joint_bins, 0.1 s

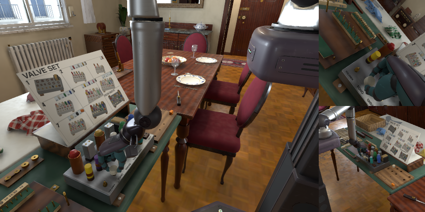R joints -26 86 3 93 12 -37 -7, 476 220 89, 1 -2 -100, 94 34 1, 10, tips 15 29 124, 15 65 125, 7 45 63, -10 43 56, -22 41 51. Torso joints 966. Base. Camera 183 541 558, 34 -81 -49, -92 -40 2

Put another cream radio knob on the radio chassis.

128 128 128 128 128 128 128 0 129 136 124 129 120 124 128 128 129 127 128 129 128 128 128 128 128 128 128
